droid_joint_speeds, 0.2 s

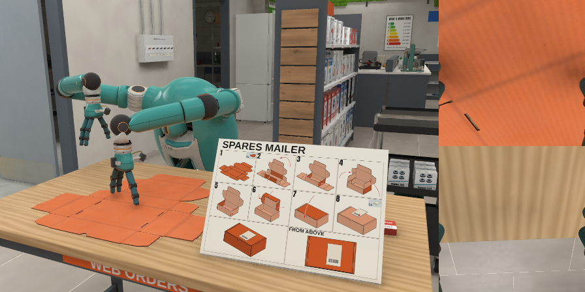R joints 100 87 -51 129 107 -96 69, 396 -236 141, 2 2 -100, 100 0 2, 126, tips 0 -75 146, 12 74 147, -12 74 147. L joints 118 38 -89 58 -79 81 108, 643 85 28, 1 -1 -100, 45 89 0, 126, tips 0 75 145, 12 -74 147, -12 -74 147. Torso joints 375. Base. Camera 1681 893 501, -89 -40 -24, -40 91 -1

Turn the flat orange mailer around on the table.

[0.00, 0.00, 0.00, 0.00, 0.00, 0.00, 0.00, 0.00, 0.000, 0.000, 0.000, 0.000, 0.000, 0.000, 0.000, 0.000, 0.000, -0.04, -0.01, -0.01, 0.00, -0.02, -0.04, 0.00, 0.00, 0.000, 0.000, 0.000, 0.000, 0.000, 0.000, 0.000, 0.000, 0.000, 0.000, 0.000, 0.000, 0.00]
